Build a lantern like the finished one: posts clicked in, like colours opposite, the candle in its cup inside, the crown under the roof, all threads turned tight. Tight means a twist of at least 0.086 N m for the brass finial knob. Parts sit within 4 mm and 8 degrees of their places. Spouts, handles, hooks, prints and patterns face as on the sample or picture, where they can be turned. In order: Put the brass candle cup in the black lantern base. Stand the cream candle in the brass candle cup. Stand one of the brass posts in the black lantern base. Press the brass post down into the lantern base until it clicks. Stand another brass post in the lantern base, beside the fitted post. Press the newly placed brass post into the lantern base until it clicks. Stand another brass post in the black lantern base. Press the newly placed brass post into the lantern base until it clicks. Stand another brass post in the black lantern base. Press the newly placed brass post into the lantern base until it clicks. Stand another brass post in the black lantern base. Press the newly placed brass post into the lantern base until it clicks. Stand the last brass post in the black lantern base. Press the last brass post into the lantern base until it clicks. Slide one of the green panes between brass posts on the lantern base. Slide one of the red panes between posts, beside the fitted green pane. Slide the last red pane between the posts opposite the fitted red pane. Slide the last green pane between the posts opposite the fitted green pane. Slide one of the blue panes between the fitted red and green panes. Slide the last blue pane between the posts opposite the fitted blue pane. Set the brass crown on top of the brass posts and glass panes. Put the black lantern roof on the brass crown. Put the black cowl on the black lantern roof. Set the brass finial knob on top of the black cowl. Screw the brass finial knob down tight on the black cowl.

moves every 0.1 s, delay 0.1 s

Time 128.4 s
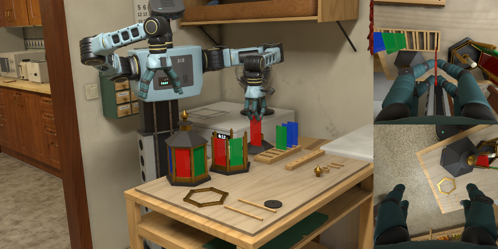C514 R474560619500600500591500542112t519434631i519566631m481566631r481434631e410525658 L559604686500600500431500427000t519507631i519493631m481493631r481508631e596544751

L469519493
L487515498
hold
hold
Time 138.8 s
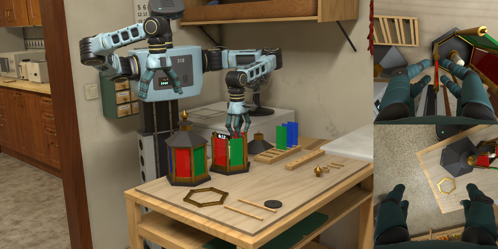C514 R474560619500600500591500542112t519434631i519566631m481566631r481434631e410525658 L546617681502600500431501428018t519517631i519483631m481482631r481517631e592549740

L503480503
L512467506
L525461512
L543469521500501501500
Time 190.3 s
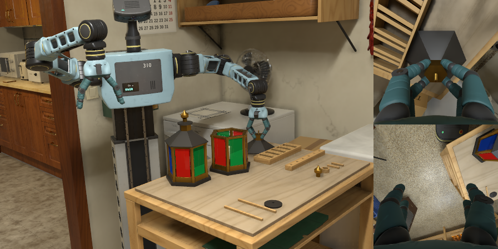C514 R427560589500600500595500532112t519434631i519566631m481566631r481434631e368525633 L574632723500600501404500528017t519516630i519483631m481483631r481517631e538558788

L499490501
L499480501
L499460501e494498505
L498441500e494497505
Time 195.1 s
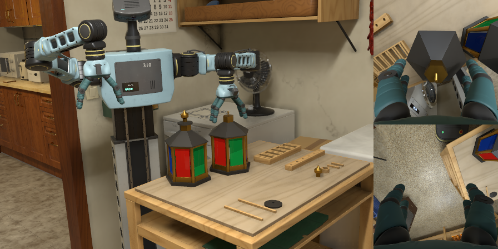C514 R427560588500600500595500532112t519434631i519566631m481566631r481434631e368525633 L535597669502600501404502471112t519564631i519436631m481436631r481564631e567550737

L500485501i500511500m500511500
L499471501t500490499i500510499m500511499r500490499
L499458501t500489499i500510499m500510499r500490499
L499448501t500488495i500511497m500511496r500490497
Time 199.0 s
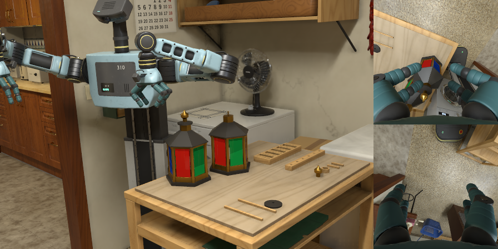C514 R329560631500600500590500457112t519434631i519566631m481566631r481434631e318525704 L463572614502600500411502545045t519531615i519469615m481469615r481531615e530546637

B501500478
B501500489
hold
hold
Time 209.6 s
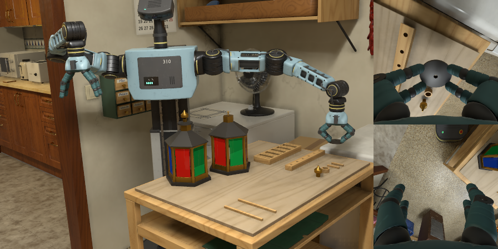C514 R400560639500600500599500488112t519434631i519566631m481566631r481434631e366525705 L644631673500600500592500461034t519525610i519474611m481475611r481525611e594552726

L498498501
L492496501500501500500
L483492501500502500500
L466485501500504500500
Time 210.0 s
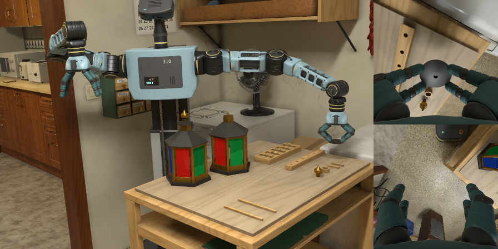C514 R400560639500600500599500488112t519434631i519566631m481566631r481434631e366525705 L643631673500600500592500461034t519525610i519474611m481475611r481525611e594551728

L449477501500506500500
L434470501500507500500
L425466501500508500500
L421464501500509501500e499490530
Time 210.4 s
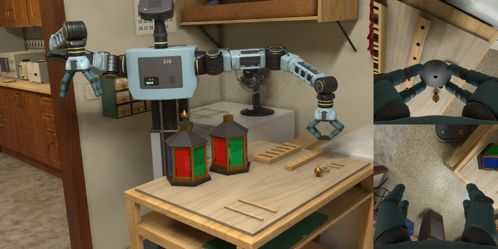C514 R400560639500600500599500488112t519434631i519566631m481566631r481434631e366525705 L627623672501600500589499455034t519525610i519474611m481475611r481525611e595545740

L419464501500509501500
L420464500500509501500
L420465501500509501500
L420465501500509501500
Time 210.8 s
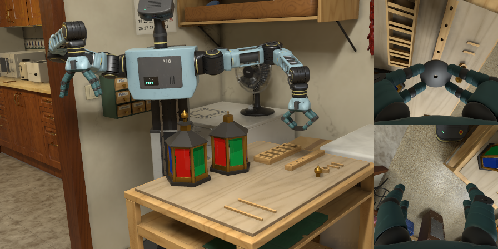C514 R400560639500600500599500488112t519434631i519566631m481566631r481434631e366525705 L604613671502600500585498447034t519525610i519474611m481475611r481525611e594543746

L419465501501509502500
L419465501501510502500
L419465500501510502500e502509471
L420465501500510501500e501513462
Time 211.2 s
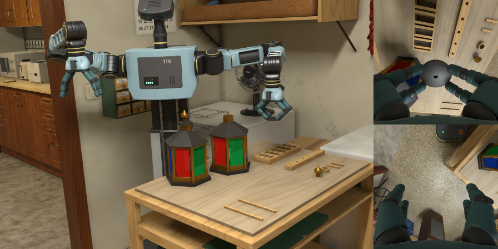C514 R400560639500600500599500488112t519434631i519566631m481566631r481434631e366525705 L577602670501600499579499439034t519525610i519474611m481475611r481525611e594542745

L420465501500509501500
L422466501500509501500
L426470501501508501500
L442484501501507501500
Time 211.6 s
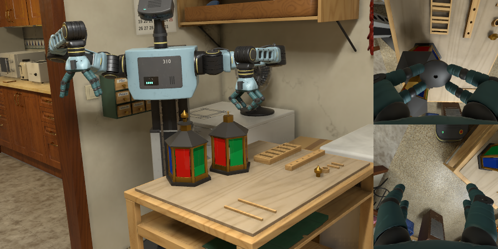C514 R400560639500600500599500488112t519434631i519566631m481566631r481434631e366525705 L551590669501600499572499430034t519525610i519474611m481475611r481525611e595546731

L462500501
L481507501
L493506502
hold
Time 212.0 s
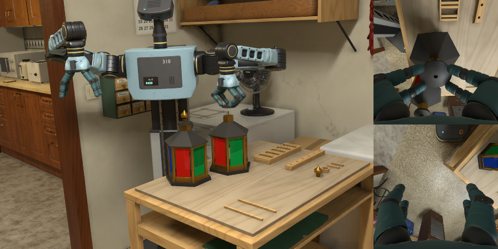C514 R400560639500600500599500488112t519434631i519566631m481566631r481434631e366525705 L535588669501600500568499426034t519525610i519474611m481475611r481525611e592549718

hold
hold
L499503500
L499507500501500500500
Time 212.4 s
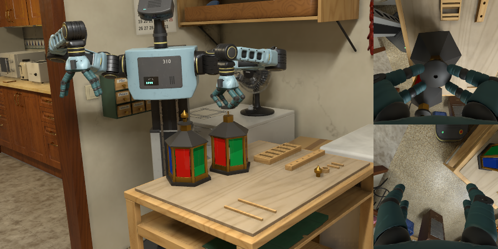C514 R400560639500600500599500488112t519434631i519566631m481566631r481434631e366525705 L535589669500600500568500426034t519525610i519474611m481475611r481525611e592549718

L499508501
L500506501
L500504501
L500504501
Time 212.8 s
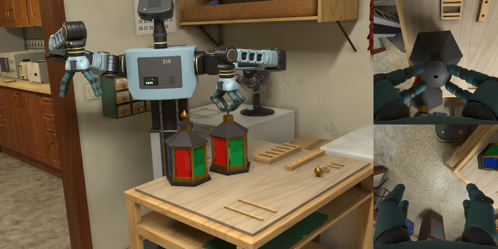C514 R400560639500600500599500488112t519434631i519566631m481566631r481434631e366525705 L535591669500600501567501426034t519525610i519474611m481475611r481525611e592549718

L499505502
L499505502
hold
L500502501
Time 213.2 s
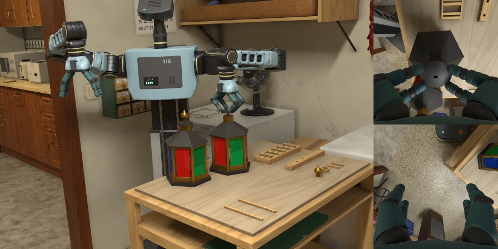C514 R400560639500600500599500488112t519434631i519566631m481566631r481434631e366525705 L535593669500600501568501426034t519525610i519474611m481475611r481525611e592549718

L500500501
hold
Lt500495497i500508497m500506498
hold
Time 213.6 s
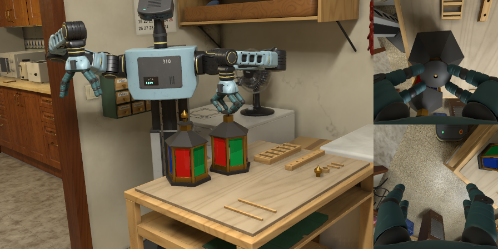C514 R400560639500600500599500488112t519434631i519566631m481566631r481434631e366525705 L535593669500600501568501426034t519525610i519474611m481475611r481525611e592549718

L500501501
L500504501
L500506501
L499507501
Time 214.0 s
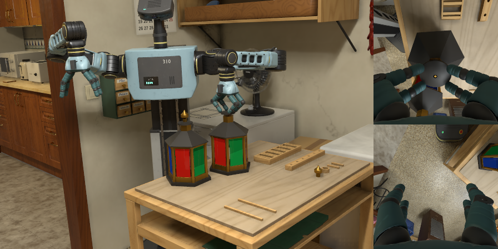C514 R400560639500600500599500488112t519434631i519566631m481566631r481434631e366525705 L535594669500600501568501426034t519524610i519474611m481474611r481525610e592549718

L499505502
hold
hold
Li500508496m500508496
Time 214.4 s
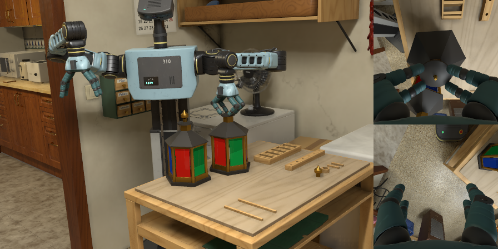C514 R400560639500600500599500488112t519434631i519566631m481566631r481434631e366525705 L535596669500600501568501426034t519524610i519474611m481474611r481525610e592549719

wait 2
Lt500497501i500507499m500506499r500494499
Lt500507512i500497510m500496510r500504511
Lt500522520i500477519m500477519r500524520
L500500501t500538518i500464518m500464518r500536518
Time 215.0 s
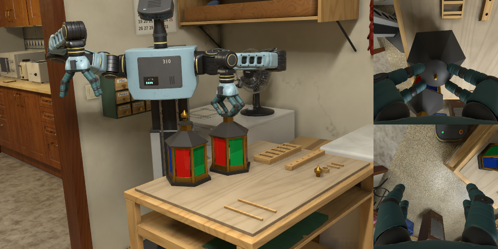C514 R400560639500600500599500488112t519434631i519566631m481566631r481434631e366525705 L535595669500600501568500426038t519528617i519474616m481474616r481526616e592549719

Li500469511m500468511r500532511
hold
Lt500506500i500492501
Lt500504500i500494500m500494500r500506500
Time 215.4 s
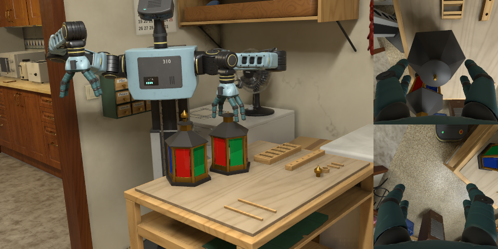C514 R400560639500600500599500488112t519434631i519566631m481566631r481434631e366525705 L535596669500600501568501426109t519564631i519439632m481438632r481562632e592549719

Li500495499
L500495501t500489499i500510499m500511499r500489499
L500487501t500488500i500511500m500511500r500489500
L503472499t500489499i500511499m500510499r500490499
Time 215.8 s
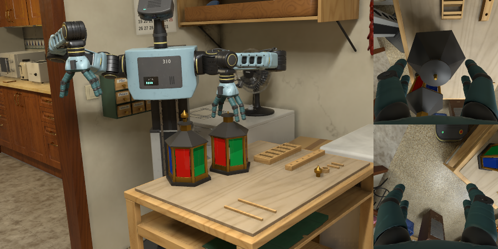C514 R400560639500600500599500488112t519434631i519566631m481566631r481434631e366525705 L535595669500600501568501426103t519559632i519440632m481440632r481559632e592549719

L509455497t500489499i500510499m500510499r500490499
L524455489t500488500i500511500m500510500r500490500
L543473480t500487500i500512500m500511500r500489500
L558500473t500487500i500512500m500511500r500488500
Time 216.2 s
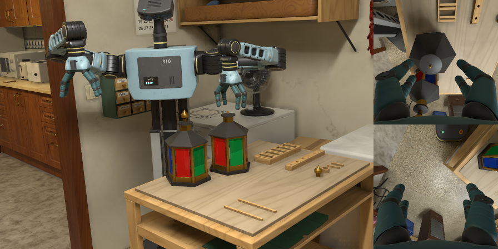C514 R400560639500600500599500488112t519434631i519566631m481566631r481434631e366525705 L542582666500600501567501426072t519543631i519455631m481454631r481546631e592548719

L565524470499499499500t500488500i500511500m500511500r500489500
L567538470499499499500t500488500i500512500m500511500r500489500
L566545470t500488500i500512500m500511500r500488500
L566546470t500489500i500512500m500512500r500488500
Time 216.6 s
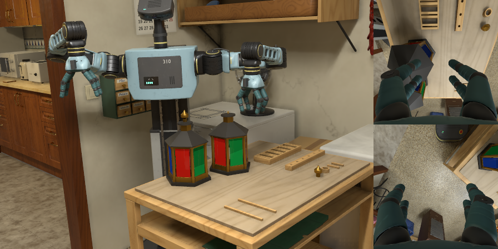C514 R400560639500600500599500488112t519434631i519566631m481566631r481434631e366525705 L561589657499600501568501427047t519530631i519467631m481465631r481534631e594547724

L565547470499499498500t500495500i500511500m500512500r500488500
L565547470t500497500i500506500m500506500r500494500
L565548470i500504500m500506500r500495500
L565547471498499499500t500496499i500505498m500505498r500495498
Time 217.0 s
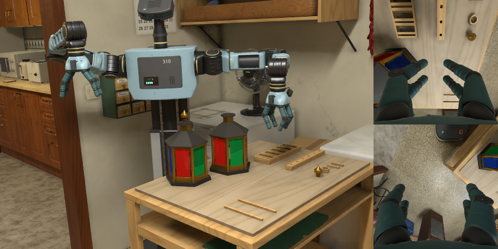C514 R400560639500600500599500488112t519434631i519566631m481566631r481434631e366525705 L585607646499600501569502427027t519521631i519478631m481477632r481523631e593550722

L565547471t500499500i500501500m500502500r500498500
L563547472498499498500m500501500
L559547473e477522457
L546543479e475519459
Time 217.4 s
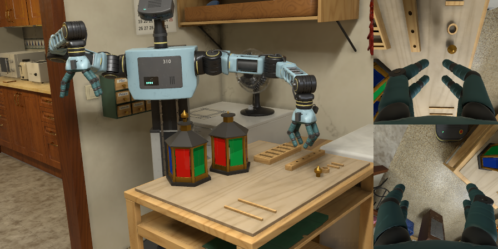C514 R400560639500600500599500488112t519434631i519566631m481566631r481434631e366525705 L604621637498600501569502428025t519520631i519479631m481479631r481521631e590555714

L529535487
L515524495
L506513499
hold
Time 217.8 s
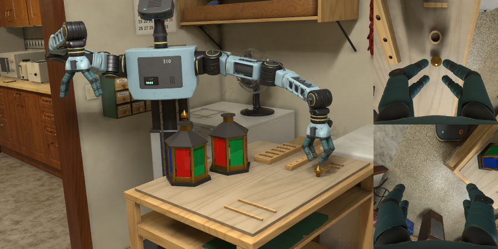C514 R400560639500600500599500488112t519434631i519566631m481566631r481434631e366525705 L614632633499600500569500428025t519520631i519479631m481479631r481521631e584560702

hold
hold
hold
hold
hold
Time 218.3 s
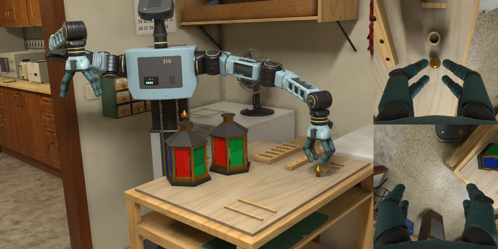C514 R400560639500600500599500488112t519434631i519566631m481566631r481434631e366525705 L615633633501600500569499428025t519520631i519479631m481479631r481521631e583561701

L498498502
hold
hold
hold
L499511502t500495500i500506500m500505500r500494500
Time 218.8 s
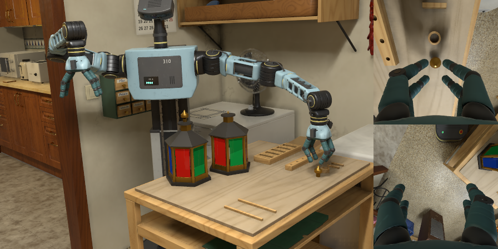C514 R400560639500600500599500488112t519434631i519566631m481566631r481434631e366525705 L614633633501600500569499428025t519520631i519479631m481479631r481521631e583561702

L499522502500500501500
L499528502t500495500i500506500m500505500r500494500
L500524501t500495500i500506500m500505500r500494500
L500516501t500495500i500506500m500505500r500494500
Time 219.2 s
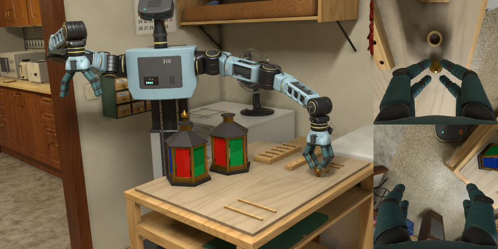C514 R400560639500600500599500488112t519434631i519566631m481566631r481434631e366525705 L615641633499600500570500428013t519514631i519485631m481485631r481514631e581564699

L499508501t500495500i500506500m500505500r500494500
L499503502t500495500i500506500m500505500r500494500
Lt500495500i500500499m500503500r500499500
Lt500497498i500505497m500505497r500494497
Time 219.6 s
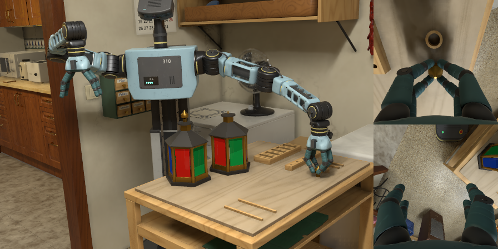C514 R400560639500600500599500488112t519434631i519566631m481566631r481434631e366525705 L615643633500600500570500428004t519509632i519489632m481488632r481510632e580566698

Lt500495497i500512495m500511495r500488495
Lt500493496i500517492m500515493r500484492
Li500515494
Lt500493497
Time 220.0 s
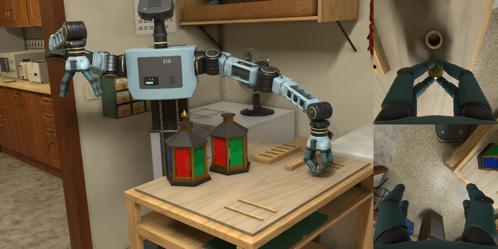C514 R400560639500600500599500488112t519434631i519566631m481566631r481434631e366525705 L615643633500600500569500428000t519507630i519493630m481492630r481507631e579566698

Li500513494
hold
L499497502
L498491502
L497480502500499500500
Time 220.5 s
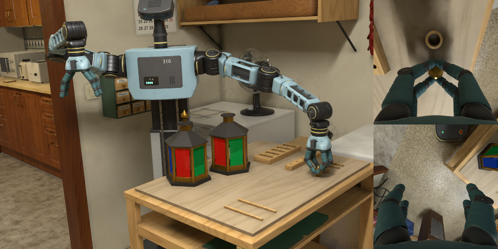C514 R400560639500600500599500488112t519434631i519566631m481566631r481434631e366525705 L615643633500600500569500428000t519507630i519493630m481492630r481507631e580565698

L493462504500497500500
L486445508500495500500
L473436515500490500500
L460435522500484500500
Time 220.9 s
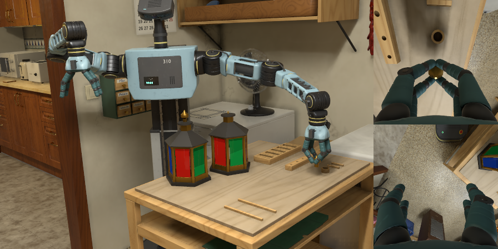C514 R400560639500600500599500488112t519434631i519566631m481566631r481434631e366525705 L612631634500600500572500431000t519507630i519493630m481492630r481507631e584561703

L448441528500479500500
L440449532500476501500
L435455534501474501500
L432458534501473501500
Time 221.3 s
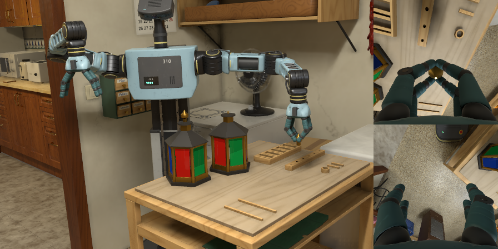C514 R400560639500600500599500488112t519434631i519566631m481566631r481434631e366525705 L592610643501600499588499453000t519507630i519493630m481492630r481507631e593550721

L432459535501472501500
L432459535501472502500
L432459535501472502500
L432459535501473502500
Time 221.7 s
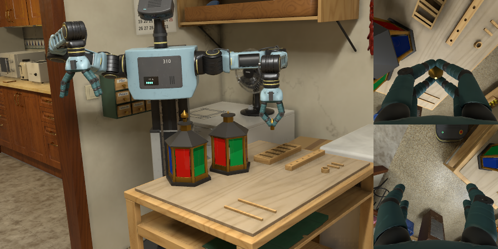C514 R400560639500600500599500488112t519434631i519566631m481566631r481434631e366525705 L570597653501600499598499483000t519507630i519493630m481492630r481507631e594547727

L432459535501473501500
L432459534501473501500
L435462533501474501500
L441468530501476501500
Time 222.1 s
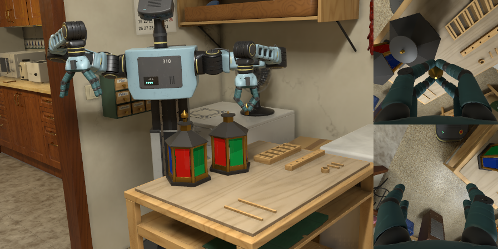C514 R400560639500600500599500488112t519434631i519566631m481566631r481434631e366525705 L547583664501600499599499513000t519507630i519493630m481492630r481507631e593547722

L457485523501482501500
L473500514501489501500
L487507507
hold
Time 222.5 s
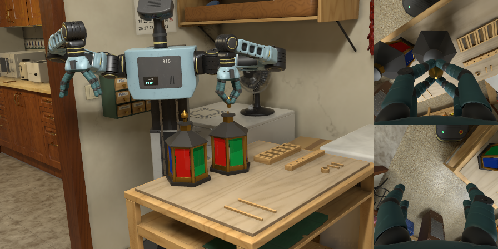C514 R400560639500600500599500488112t519434631i519566631m481566631r481434631e366525705 L536581669501600500596499529000t519507630i519493630m481492630r481507631e591548716

L499501502500499501500
hold
hold
hold
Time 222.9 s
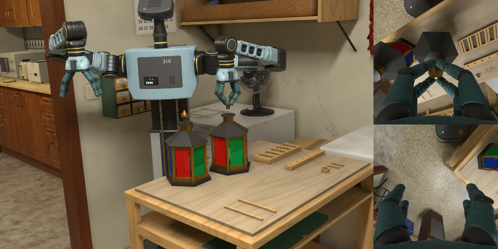C514 R400560639500600500599500488112t519434631i519566631m481566631r481434631e366525705 L535581669500600500595500530000t519507630i519493630m481492630r481507631e592548716

L499502501
L499504500
L499504500
L499503500
L499504501
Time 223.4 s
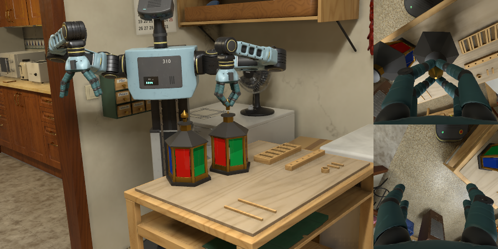C514 R400560639500600500599500488112t519434631i519566631m481566631r481434631e366525705 L535583669500600500595500530000t519507630i519493630m481492630r481507631e592549716

L500505501
L500506501
L500505501
L500504501
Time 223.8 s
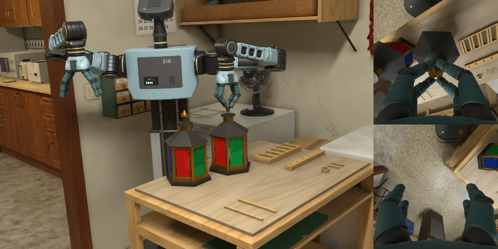C514 R400560639500600500599500488112t519434631i519566631m481566631r481434631e366525705 L535584669500600500595500530000t519507630i519493630m481492630r481507631e592549717

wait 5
L500500501
hold
hold
L500501501500506500500
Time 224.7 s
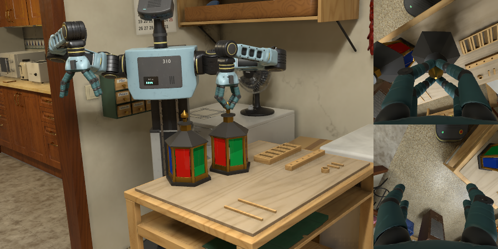C514 R400560639500600500599500488112t519434631i519566631m481566631r481434631e366525705 L535585669500600500595500530000t520507630i519493630m481493630r481507630e592549717

L500502501500514500500
L500502501500530500500
L501502501500545500500
L501502501500560500500
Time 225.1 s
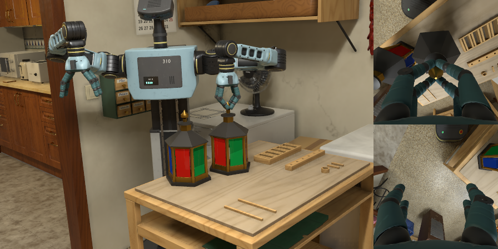C514 R400560639500600500599500488112t519434631i519566631m481566631r481434631e366525705 L535585669500600500599500516000t520507629i519493630m481493630r481507630e592549717

L501502502500570499500
L501502502500576499500
L501502502500578499500
L501502502500579500500
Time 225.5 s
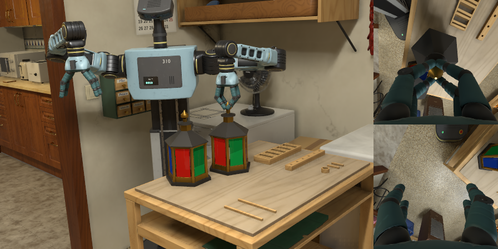C514 R400560639500600500599500488112t519434631i519566631m481566631r481434631e366525705 L535585669500600500578500437000t520506629i519493630m481493630r481507630e592549717

L501502502500579500500
L501502502500578500500
L501502502500578500500
L501502502500578500500
